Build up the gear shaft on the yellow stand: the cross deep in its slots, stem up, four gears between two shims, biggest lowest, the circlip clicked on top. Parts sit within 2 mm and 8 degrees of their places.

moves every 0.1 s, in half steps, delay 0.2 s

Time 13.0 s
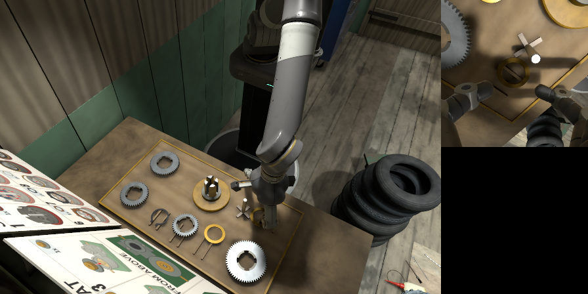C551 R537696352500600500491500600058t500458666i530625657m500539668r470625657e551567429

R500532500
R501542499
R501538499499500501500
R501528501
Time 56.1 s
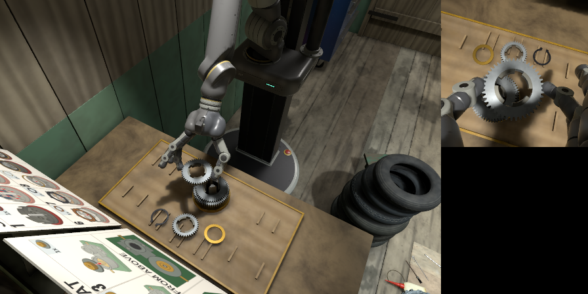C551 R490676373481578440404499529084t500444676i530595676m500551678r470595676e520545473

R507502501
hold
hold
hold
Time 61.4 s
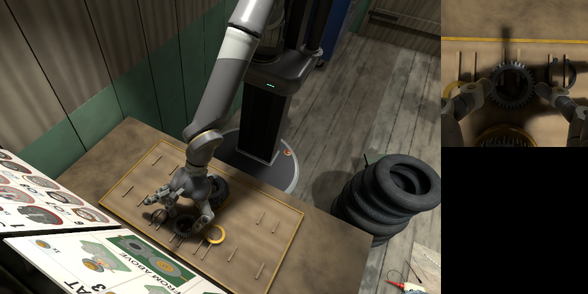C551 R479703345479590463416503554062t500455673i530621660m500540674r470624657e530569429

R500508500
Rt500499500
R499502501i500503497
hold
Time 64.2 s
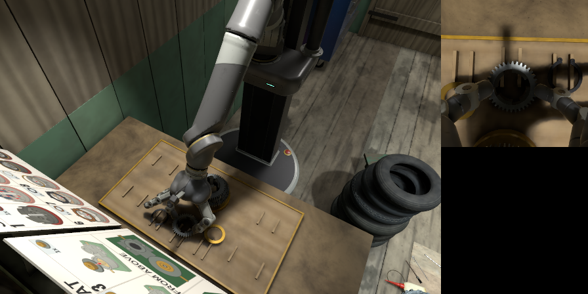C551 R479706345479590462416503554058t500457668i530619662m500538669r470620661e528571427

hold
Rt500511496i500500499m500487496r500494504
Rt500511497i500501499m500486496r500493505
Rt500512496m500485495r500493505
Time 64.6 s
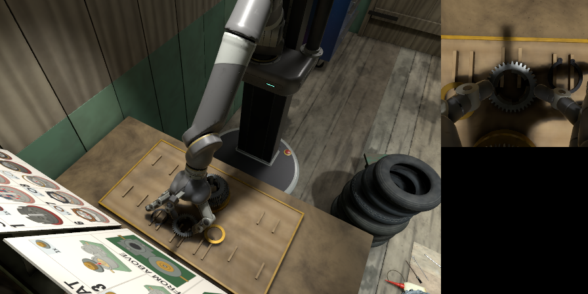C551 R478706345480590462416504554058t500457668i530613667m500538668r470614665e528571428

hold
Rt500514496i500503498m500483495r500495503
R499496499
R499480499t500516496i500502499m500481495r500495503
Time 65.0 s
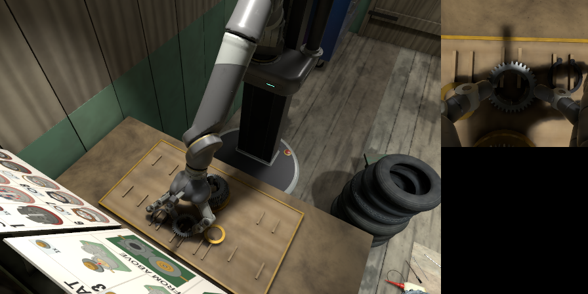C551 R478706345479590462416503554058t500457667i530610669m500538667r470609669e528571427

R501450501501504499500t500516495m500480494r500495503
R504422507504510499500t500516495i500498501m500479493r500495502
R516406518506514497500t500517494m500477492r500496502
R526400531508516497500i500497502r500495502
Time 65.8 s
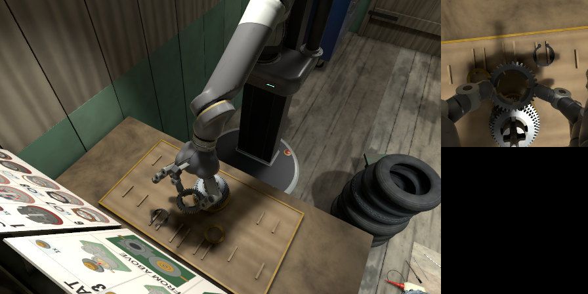C551 R485680354477593472425502566058t500458667i530606671m500539668r470597675e545559438

R548496568508514497500
R537508551506510497500
R518510530504506499500i500496502r500499500
hold
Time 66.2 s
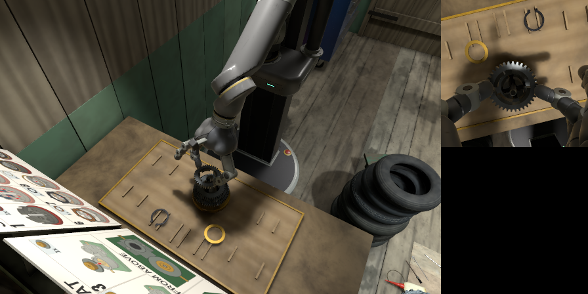C551 R495675368477595478433501574058t500458667i530599674m500539668r470596676e555552451

hold
R500500500501500499500
hold
hold
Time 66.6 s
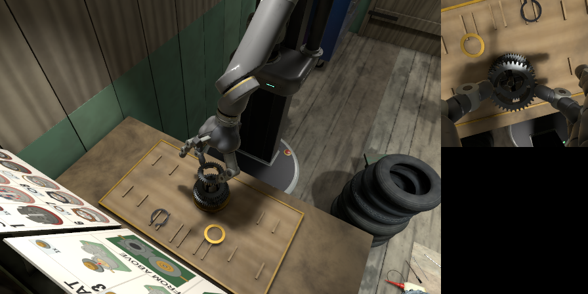C551 R498676372477595480435500576058t500458667i530595676m500539668r470595676e556551452

R501512499500500497500
R500530497501500493500
R499536499501500493500
R499530499
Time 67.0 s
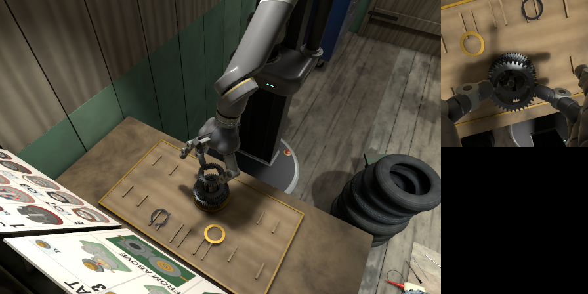C551 R498679372479596481435501576058t500458668i530595676m500539668r470595676e555551451

R501522501499500499500
R501518501
R500522500
R500524500
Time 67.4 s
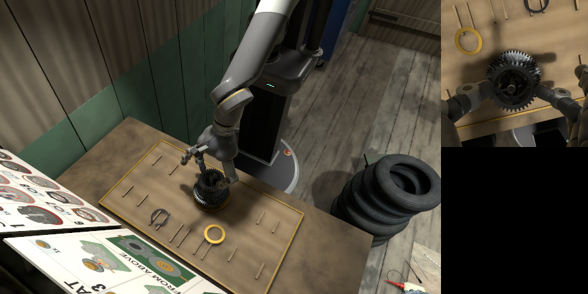C551 R498685372482596481435503576058t500458667i530595676m500539668r470595676e553554447

R501520501
R501514501
R500508503
hold
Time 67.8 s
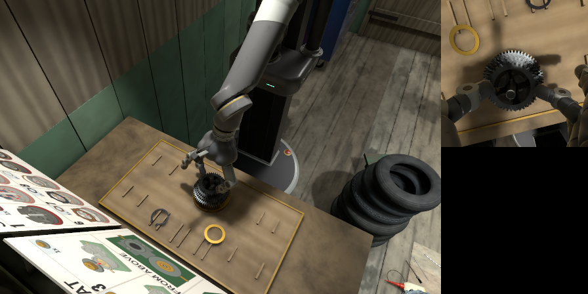C551 R498690372482596481435503576058t500458668i530595676m500539668r470595676e552556444

hold
R500498500t500516494m500480494
R500496500t500507498m500491498
R500494500t500500501m500500501
R500488500t500499502m500502503
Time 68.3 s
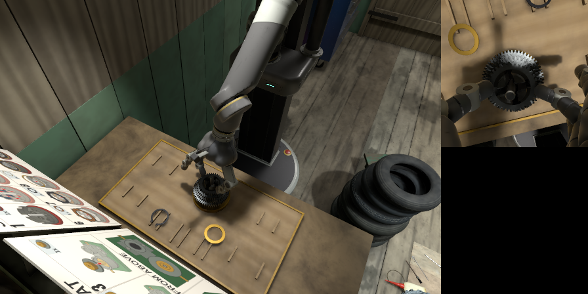C551 R498691372482596481435503576058t500458667i530595676m500539668r470595676e552556443

R501474496501498499500t500497505m500503505
R503462486501494499500t500495508i500507497m500507509r500507497
R508460458504486499500t500488506i500517491m500513507r500518490
R514468426508478497500i500519489r500520488
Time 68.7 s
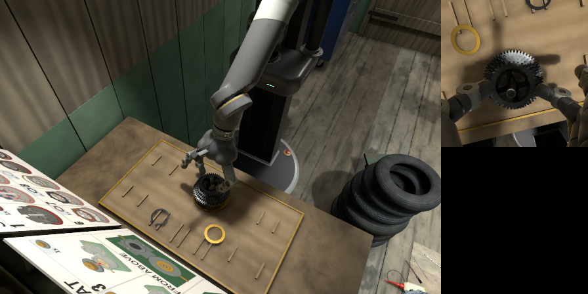C551 R498688371482597481434503575062t500457669i530595676m500541671r470595676e552555445

R518492405508472497500t500492501i500516489r500518488
R520516398508470497500i500513490r500513491
R513542411510470499500i500510492r500509493
R507560428507474499500
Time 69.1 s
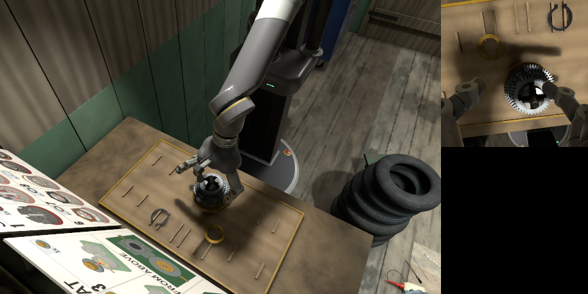C551 R501682357487598483423500564085t500445676i530614666m500553678r470615665e551559439

R503562455504480499500i500504497
R499550479501486499500r500502499
R499528493
hold
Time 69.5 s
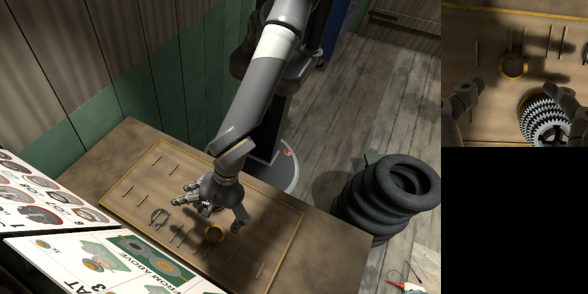C551 R503693341490599488412497548087t500444676i530624658m500554678r470623658e548573424

hold
hold
R499508499500500500500t500504500m500496500
R499516499t500512493m500488493
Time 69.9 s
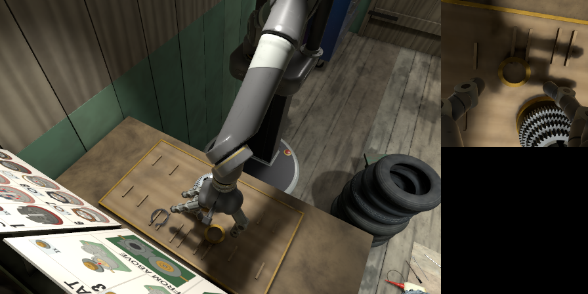C551 R503697340491599488411498546087t500444676i530624658m500554678r470624658e546575423

R499518499t500512493
R497516497501502501500t500509494m500493496
R497516497t500506499i500499500m500492498r500499500
R499518499t500501498i500501499m500498496r500501499
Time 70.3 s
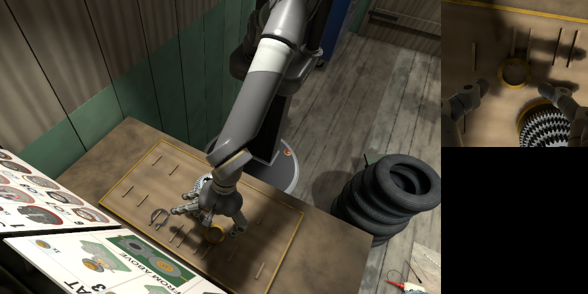C551 R503699340491599488411498545067t500453671i530624658m500543673r470624658e546576421

R499518499t500503499i500501499m500496499
R497516497500502500500t500509497i500500499m500488497r500500499
R499516499t500501499i500503497m500500499r500503497
R497516500t500504500i500501499m500493497r500501499
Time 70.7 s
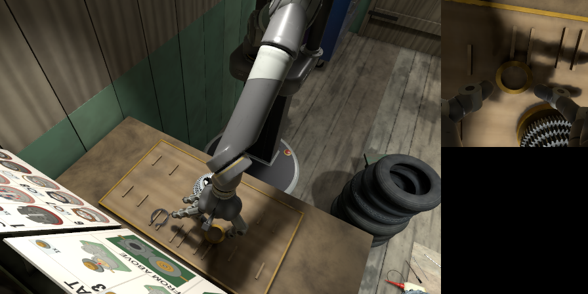C551 R502703339490599489411497546057t500458668i530621660m500538670r470621660e546579419

R497514500t500495499i500506495m500508499r500506495
R499512499t500496499i500503497r500503497
R499510499i500505496r500505496
R499510499i500504496r500504496
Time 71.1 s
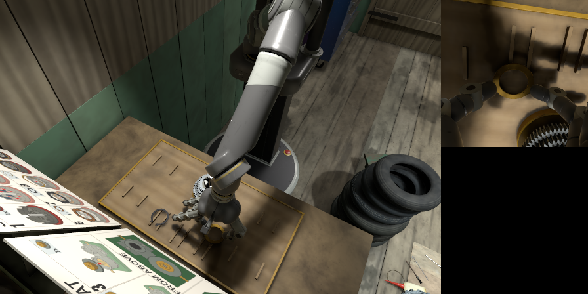C551 R502707339490599489412497547047t500462667i530620661m500533668r470620661e545581418

hold
R500502500
Ri500505496r500505496
Ri500503497
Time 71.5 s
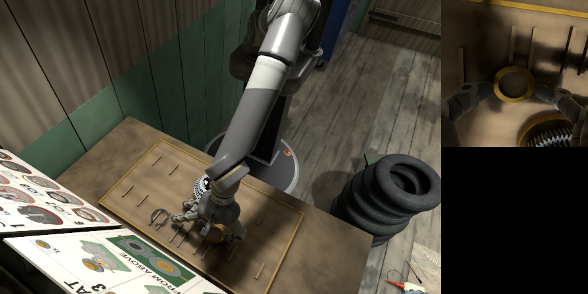C551 R501709338490599489412497547058t500459666i530621660m500540668r470622660e545582417

Rt500502497m500498497r500502498
R500502500t500503498m500496499
Rt500507497i500495504m500489498r500495504
R500502500t500511496i500493506m500483496r500493506
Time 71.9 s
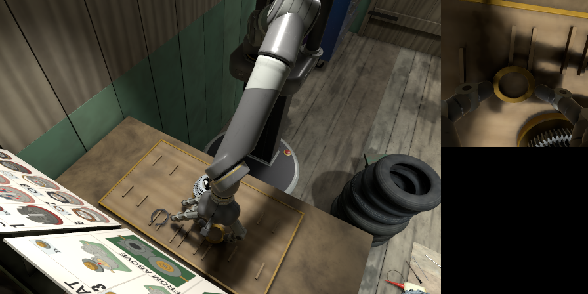C551 R501709338490599489412497547057t500459666i530624658m500539667r470625657e545582417

R500502500i500492506r500492506
Rt500509497i500492506m500486495r500492506
Rt500510497i500492506m500485495r500492506
Rt500510497i500492505m500487495r500492505
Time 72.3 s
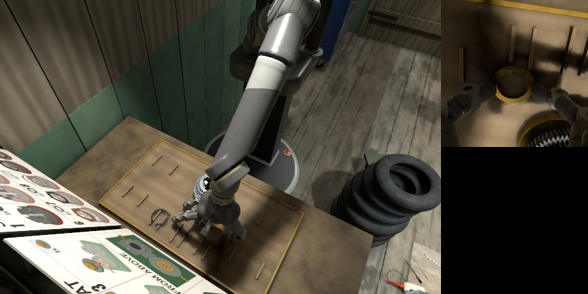C551 R501709338490599489412497547048t500462663i530618662m500534666r470618662e545583417

Rt500508497i500492505m500489496r500492505
Rt500509497i500492505r500492505
Rt500513495i500492505m500482493r500492505
Rt500514495i500492504m500481492r500492505
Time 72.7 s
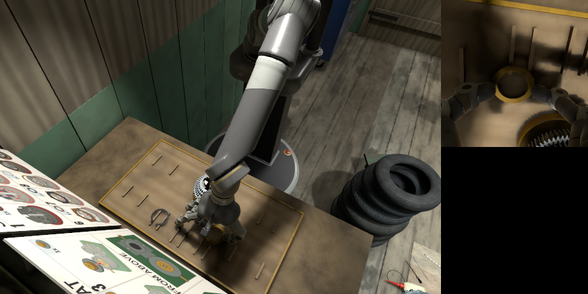C551 R501709338490599489412497547049t500461663i530608669m500534666r470608669e545583417

Rt500514494i500493503r500493504
R500502500i500494503
hold
hold
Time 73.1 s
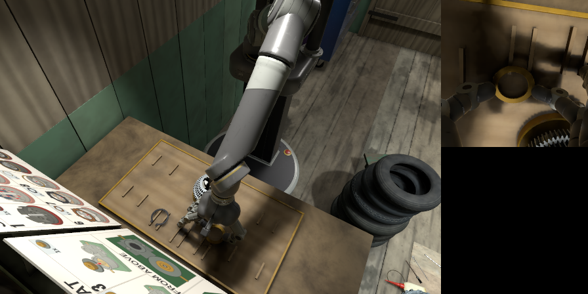C551 R501709338490599489412496547049t500462663i530600674m500534666r470602673e545583417

R500500500
hold
hold
hold
hold
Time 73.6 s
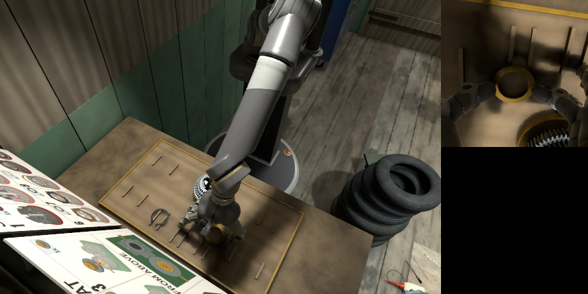C551 R501709338490599489412496547049t500462663i530598675m500534666r470600674e546583417

R501498501
R503486503
R503472503500498497500
R501448507
R503428514503496497500
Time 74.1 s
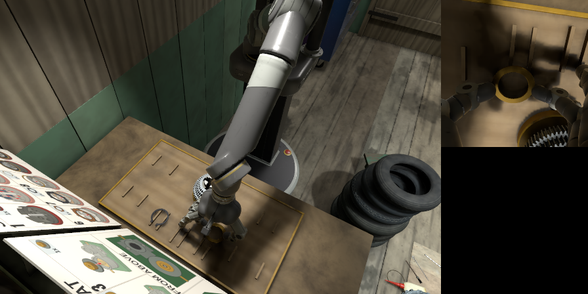C551 R502707339490599489412496547049t500462663i530596676m500534666r470598675e546582418

R503414531507494496500
R500410548508492494500
R494420565508492492500
R487434581510492493500
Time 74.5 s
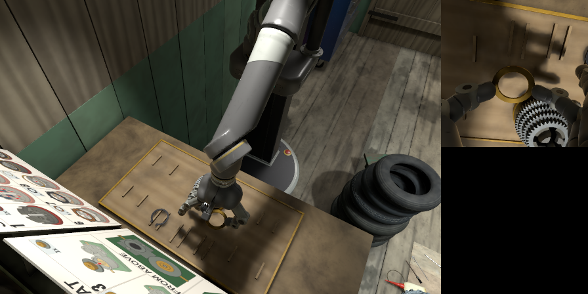C551 R502691344493599491410497543049t500462663i530596676m500534666r470597676e546573424

R482458589508492494500
R482478589508492494500
R485498572507494496500
R489510551506496497500
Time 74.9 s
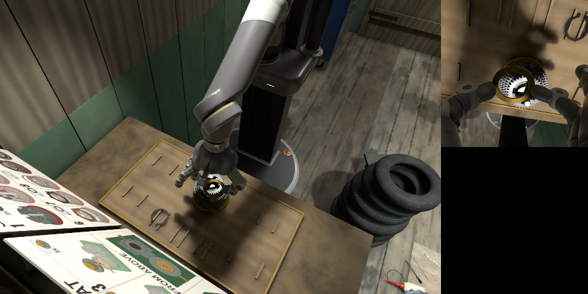C551 R500679359497600495408500538049t500462663i530596676m500534666r470597676e543560437

R493510527
R499504507503500500500
R501500501
hold
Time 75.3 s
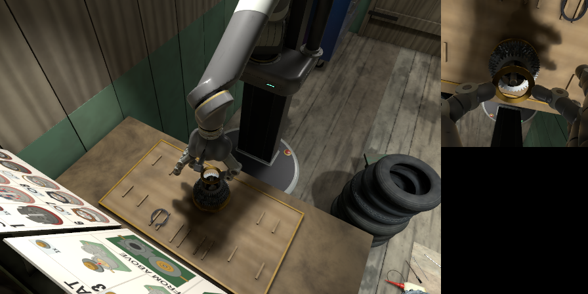C551 R498679371500600498406500535049t500462663i530596676m500534666r470597676e541556443

R499502501
R499516501503500500500
R500532500504500501500
R500536500504500501500
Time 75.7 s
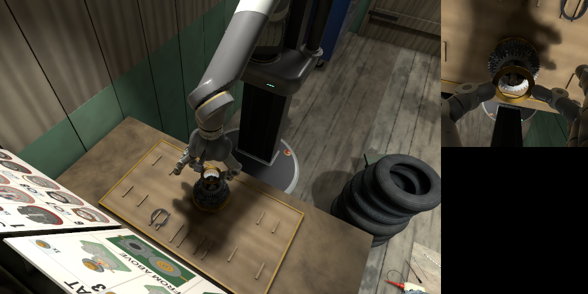C551 R498680371500600499406500535049t500462663i530596676m500534666r470597676e541556442

R501530501
R499520501
R499514501
R500512500
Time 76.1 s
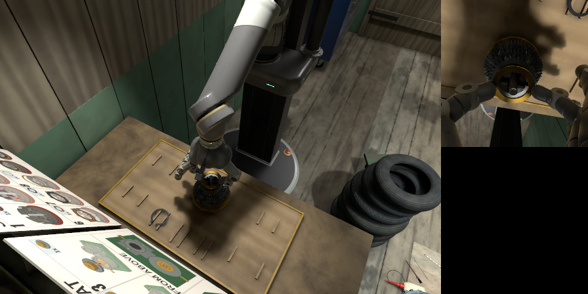C551 R498687371499600502406499535049t500462663i530596676m500534666r470597676e541560438

R500512500
R500512500
R501512501
hold
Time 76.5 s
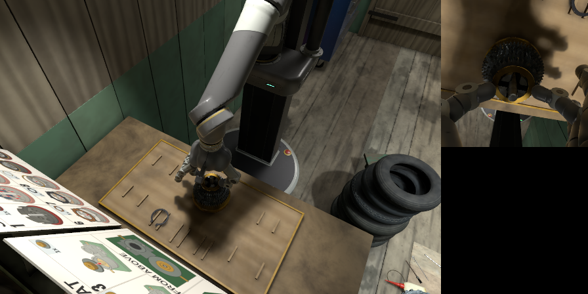C551 R498690371499600502406499535049t500462663i530596676m500534666r470597676e541561437

R500502500
hold
hold
hold
hold
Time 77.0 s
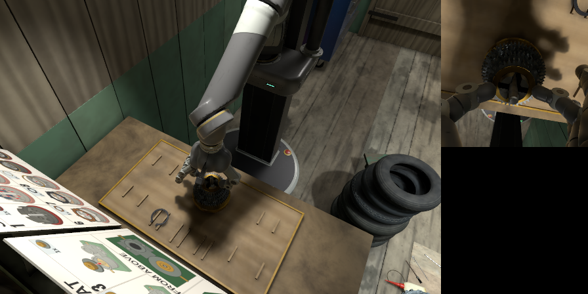C551 R498691371499600502406499535049t500462663i530596676m500535666r470597676e541561436

Rt500507498m500489497
R499500501t500501500m500499500
R500498500t500498503m500501503
R500496500t500499502m500502503
R500496500
R500494500
R494482497
R483470492497502500500t500499501i500512494m500501500r500511494
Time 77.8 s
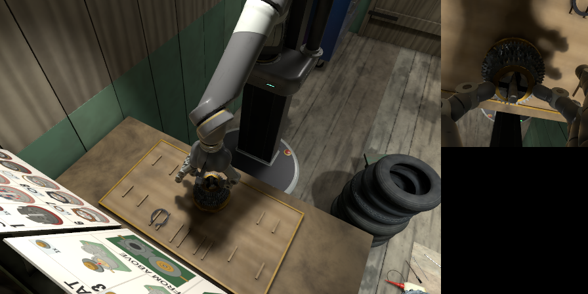C551 R498690371499600502406499535052t500461665i530596676m500536668r470597676e541561436

R458470477496504501500t500498501i500517491m500502500r500517490
R433478465496506501500t500498500i500520487r500520487
R418490458494508500500t500498500i500516488m500502499r500514490
R409498455492508503500r500511491
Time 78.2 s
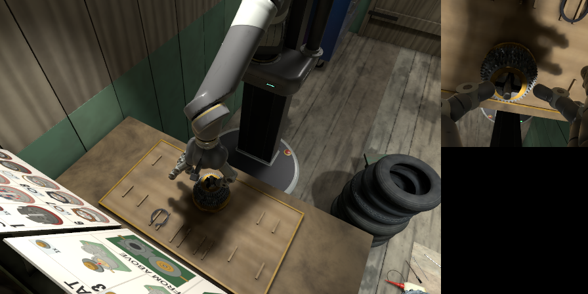C551 R495686370499600500407499536053t500460666i530602673m500537669r470603673e539560437

R408510453492508503500i500508494m500501500
R411520453492510503500m500501500r500504496
R421536458490510504500i500503498r500502498
R435546466490508504500
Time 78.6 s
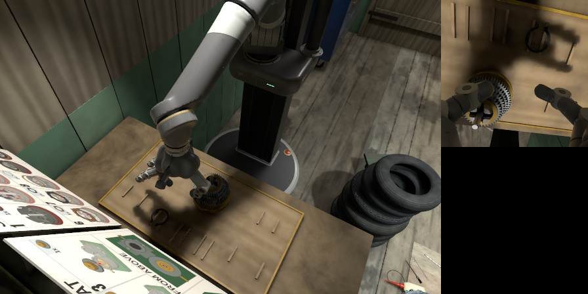C551 R474684359497600496409499542058t500458666i530622659m500539668r470622659e530568430

R459550479r500501499
R482544490494504503500i500501499
R494526497
hold
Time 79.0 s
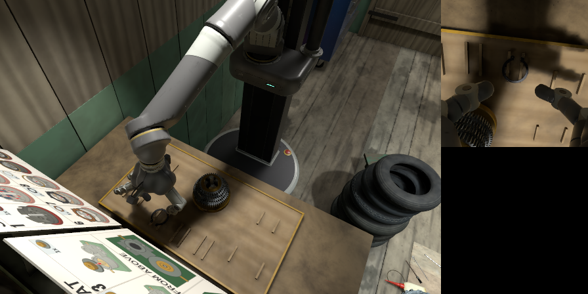C551 R460692352495600492412500547058t500458666i530624658m500540668r470624657e521579423

hold
hold
R500520497508500494500t500502497m500499500
R500538497516502490500t500504499i500500499m500493499r500498502
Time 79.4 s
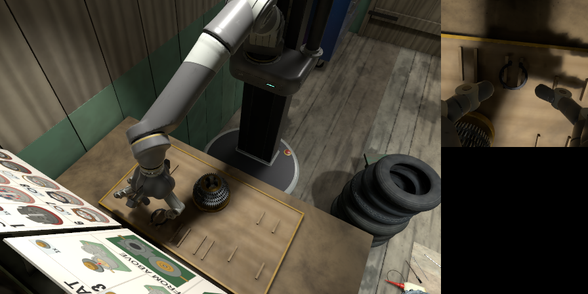C551 R459697351494599490413500548058t500458666i530623659m500540668r470624657e521580422

R499544496514502491500t500501498i500502498m500497496r500501500
R500536497510502496500t500502500i500502498m500496499r500500501
R500524500t500507498i500500499m500490497r500494505
R499518501t500501499i500503497m500500499r500499500
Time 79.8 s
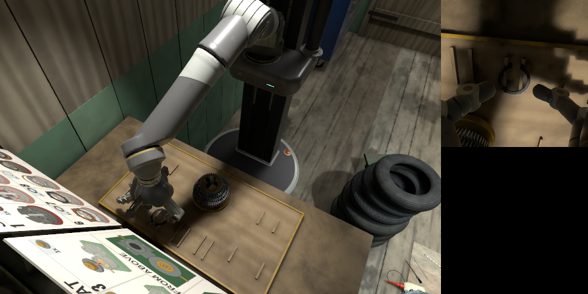C551 R459703351499600497413500549053t500460665i530621660m500536668r470624657e517588418

R499514501t500504500i500502498m500494497r500499501
R500512500t500496499i500506494m500507499r500507494
Ri500503497r500508493
Rm500507500r500504496
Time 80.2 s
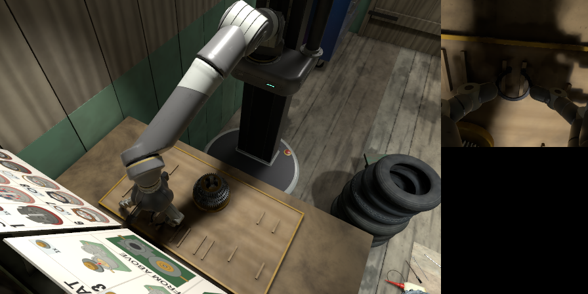C551 R459708351500600500413500550044t500464663i530619662m500531664r470618663e516592416

Rm500503500
R501500501i500503497
Rt500502497i500508493m500497496
R500502500t500503497i500508493m500496499r500500501
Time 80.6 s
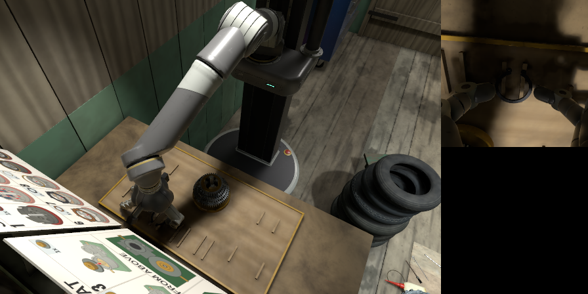C551 R459709351500600500413500550053t500461662i530617664m500538664r470624657e516593416

Rt500507496i500505496m500490498r500495504
R500504500t500501499i500505496m500497499r500499501
Rt500504500i500501499m500492496r500498502
Rt500501501i500498501m500497498r500500499
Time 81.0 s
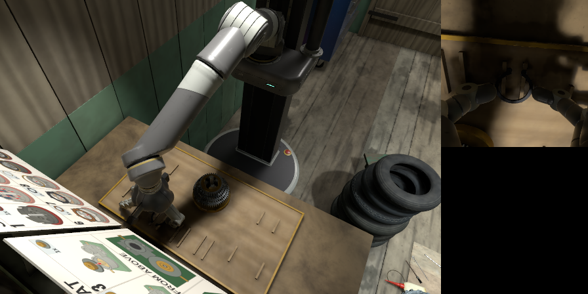C551 R459709351500600500413500550046t500464659i530621661m500533662r470624658e516593416

Rt500504498i500497502m500495497r500499501
Rt500505497i500498502r500496503
Ri500498502m500494497r500492506
Ri500498501
